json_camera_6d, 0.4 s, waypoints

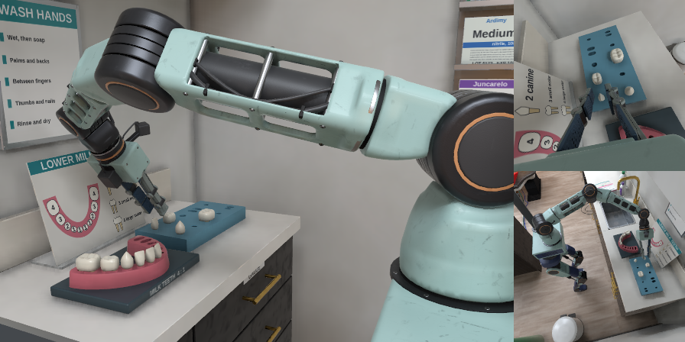R -231 76 1010, 28 63 72, 90 9 -43, 28. Base. Camera 1232, -1 -98 -21
{"arm": {"position": [-0.231, 0.076, 1.010], "rotation": [0.340, -0.769, 0.542, 0.896, 0.090, -0.434], "gripper": 0.028}, "base": [0.000, 0.000, 0.000]}

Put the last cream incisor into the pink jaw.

{"arm": {"position": [-0.231, 0.104, 1.017], "rotation": [0.339, -0.769, 0.542, 0.896, 0.090, -0.434], "gripper": 0.028}, "base": [0.000, 0.000, 0.000]}
